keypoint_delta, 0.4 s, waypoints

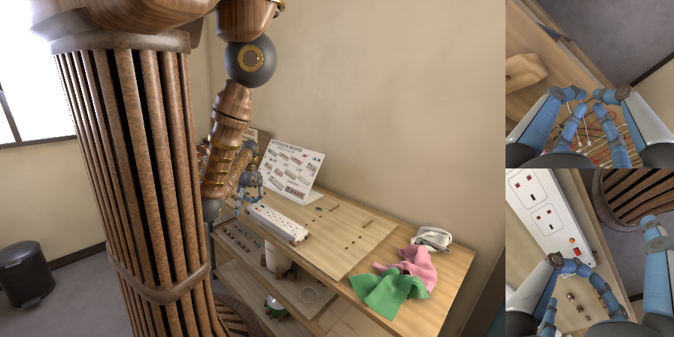R -13 601 1038, 0 100 0, -86 0 50, 2, tips 0 -10 163, 123 0 174, 0 12 163, -121 0 174. L -479 547 1525, 0 100 0, -76 0 -66, 24, tips 0 22 179, 21 0 179, 0 -21 179, -22 0 179. Camera 677, 0 37 93, 100 0 0

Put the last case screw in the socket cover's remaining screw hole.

R501506498496500502504500498t500503498i500500500m500495496r500500500 L500500500497500498504500503t500500500i500500500m500500500r500500500
